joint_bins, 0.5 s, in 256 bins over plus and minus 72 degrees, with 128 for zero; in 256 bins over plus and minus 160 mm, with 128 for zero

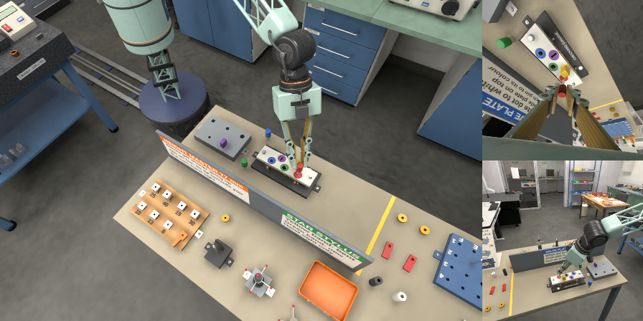R joints 66 69 47 -20 41 41, 450 -1133 129, -3 -47 -88, 100 -9 1, 20. Torso joints 222. Base. Camera 204 -1533 930, 7 49 -87, 96 -26 -6

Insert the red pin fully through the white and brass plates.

128 128 132 124 124 132 15 128 128 128 128
